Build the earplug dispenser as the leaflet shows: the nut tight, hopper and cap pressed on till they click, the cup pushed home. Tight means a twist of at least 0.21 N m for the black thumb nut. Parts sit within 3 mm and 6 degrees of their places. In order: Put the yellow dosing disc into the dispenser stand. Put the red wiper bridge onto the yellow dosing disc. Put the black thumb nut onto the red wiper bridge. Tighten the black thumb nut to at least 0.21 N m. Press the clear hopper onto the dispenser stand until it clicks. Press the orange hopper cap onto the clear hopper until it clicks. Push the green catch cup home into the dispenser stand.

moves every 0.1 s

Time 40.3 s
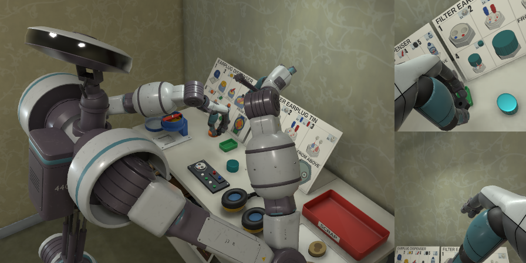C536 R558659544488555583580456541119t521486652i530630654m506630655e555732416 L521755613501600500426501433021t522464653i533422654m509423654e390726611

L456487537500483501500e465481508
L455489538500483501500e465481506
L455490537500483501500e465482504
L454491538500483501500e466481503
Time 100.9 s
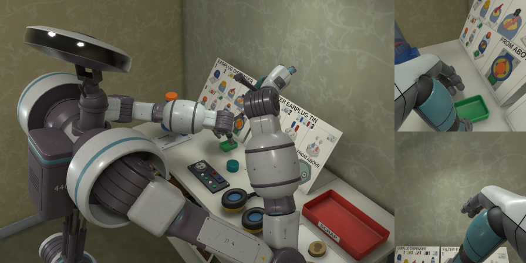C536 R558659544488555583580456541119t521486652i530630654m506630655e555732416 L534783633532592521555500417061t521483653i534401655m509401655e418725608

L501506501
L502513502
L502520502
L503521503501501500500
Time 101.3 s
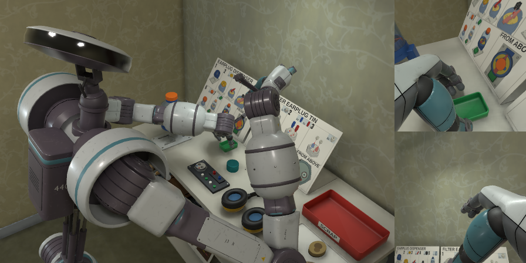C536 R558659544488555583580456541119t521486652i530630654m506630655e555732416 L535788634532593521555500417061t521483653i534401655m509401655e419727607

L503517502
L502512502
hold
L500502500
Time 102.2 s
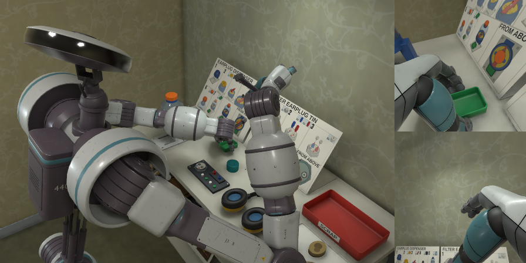C536 R558659544488555583580456541119t521486652i530630654m506630655e555732416 L536793634532592521555500416055t522480653i534405655m509404655e420729605

Lt500489500i500510500m500510500
Lt500498499i500501499m500501499
Lt501490498i499502499m500502498
Lt501483497i499505499m500505498
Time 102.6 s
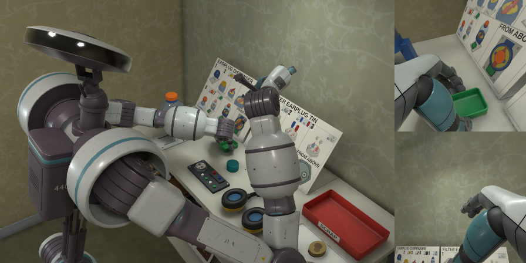C536 R558659544488555583580456541119t521486652i530630654m506630655e555732416 L536793634532592521555500416052t522479653i534407654m509407654e420729605

Li499507499m500507498
L500500500t501483498i499510499m499509498
hold
hold
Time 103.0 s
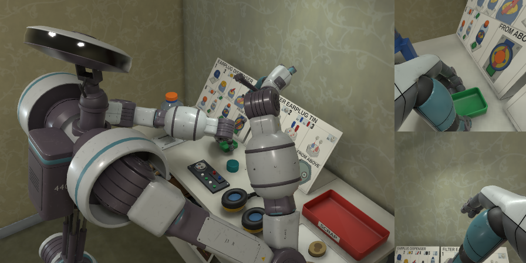C536 R558659544488555583580456541119t521486652i530630654m506630655e555732416 L536793634532592521555500416050t521478653i534407655m509407654e420729605

Lt501483497
L498495499e499496504
L495486496e496493506
L486477490e487492508
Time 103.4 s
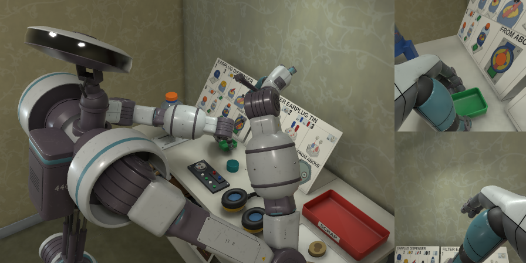C536 R558659544488555583580456541119t521486652i530630654m506630655e555732416 L534790633532592522555501416050t521478653i533407655m509407654e419728607

L474472480e476493509
L463472474e468494510
L457471475e464493511
L455470480e462489511
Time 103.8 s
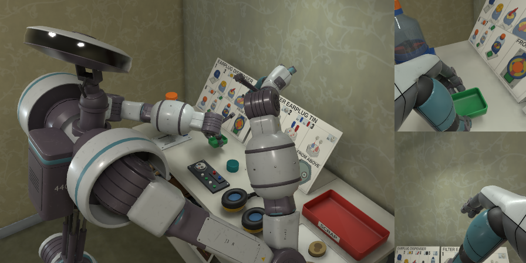C536 R558659544488555583580456541119t521486652i530630654m506630655e555732416 L520778624533592522555501416050t521478653i533407655m509407654e407725611

L453471483e460487511
L452471487e459485510
L449473489e456483509
L447475492e453480508
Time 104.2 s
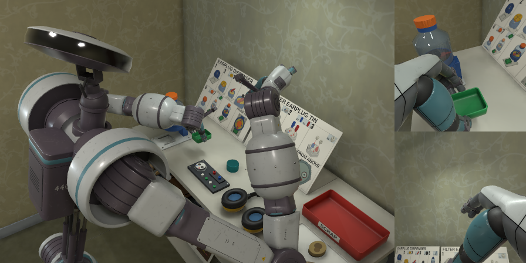C536 R558659544488555583580456541119t521486652i530630654m506630655e555732416 L500766619533592522555500416050t521478653i533407655m509407654e390719615

L446477496e451477507
L444483499e448474505
L443488502e444470502
L442493506e442466500
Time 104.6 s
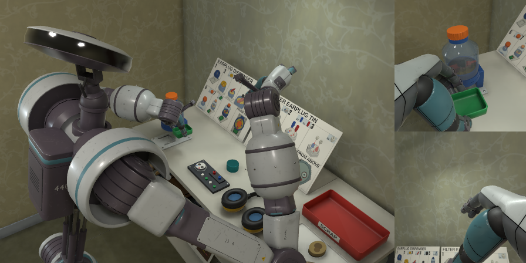C536 R558659544488555583580456541119t521486652i530630654m506630655e555732416 L478760619533592522555500416050t521478653i533407655m509407654e370709617

L442501510e442463497
L445511513e445462494
L449517517
L454527519
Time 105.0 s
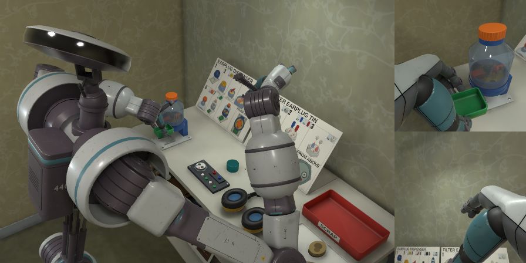C536 R558659544488555583580456541119t521486652i530630654m506630655e555732416 L456765625532592521555500416050t521478653i533407655m509407654e347694615

L459536520
L466540521
L472542521
L480539518
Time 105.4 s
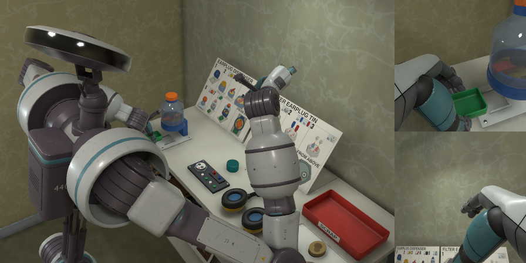C536 R558659544488555583580456541119t521486652i530630654m506630655e555732416 L443781633532592521555500416050t521478653i533407655m509407654e337687612

L491531513
L499519508
L501508503
L500501501
